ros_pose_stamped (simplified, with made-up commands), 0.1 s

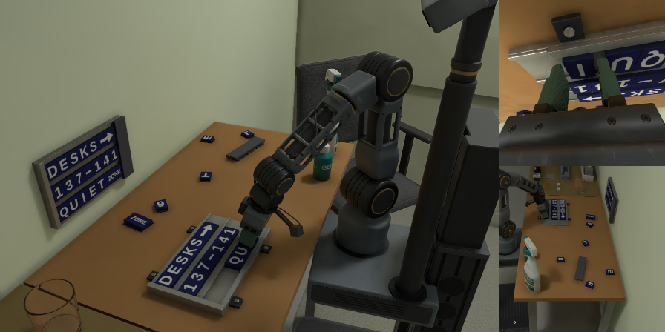R 331 196 39, 30 -2 -95, 10 99 1, 38. Base. Camera 111 970 690, 24 -84 -49, -96 -27 0
pose: {position: {x: 0.3309, y: 0.1960, z: 0.0394}, orientation: {x: 0.051, y: 0.987, z: -0.003, w: 0.151}}
gripper: {position: 0.0380}
base: {forward: 0.0000, left: 0.0000, turn_left: 0.000}

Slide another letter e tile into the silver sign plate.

pose: {position: {x: 0.3355, y: 0.1888, z: 0.0523}, orientation: {x: 0.051, y: 0.987, z: -0.003, w: 0.151}}
gripper: {position: 0.0480}
base: {forward: 0.0001, left: 0.0000, turn_left: 0.000}
